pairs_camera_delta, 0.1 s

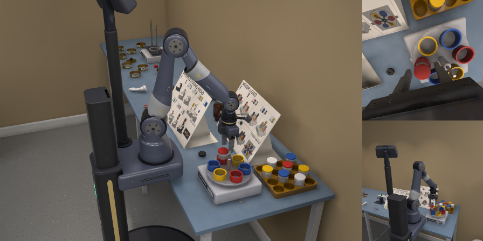R 206 114 1709, 1 87 49, 33 47 -82, 58. Base. Camera 1111, -2 -87 -49

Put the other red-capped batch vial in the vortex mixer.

position x=+52 y=-4 z=-3 rotation rx=+0.0 ry=+0.0 rz=+0.1 grip=+4 | base forward=+0 left=+0 turn_left=+0.0
